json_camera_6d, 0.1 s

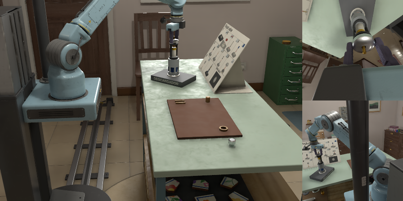R 130 -320 1758, 0 92 39, -50 34 -79, 47. Base. Camera 612, -1 -92 -39
{"arm": {"position": [0.130, -0.320, 1.758], "rotation": [0.863, 0.195, -0.466, -0.505, 0.341, -0.793], "gripper": 0.047}, "base": [0.000, 0.000, 0.000]}

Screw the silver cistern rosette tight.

{"arm": {"position": [0.131, -0.318, 1.757], "rotation": [0.811, 0.226, -0.540, -0.585, 0.322, -0.744], "gripper": 0.046}, "base": [0.000, 0.000, 0.000]}
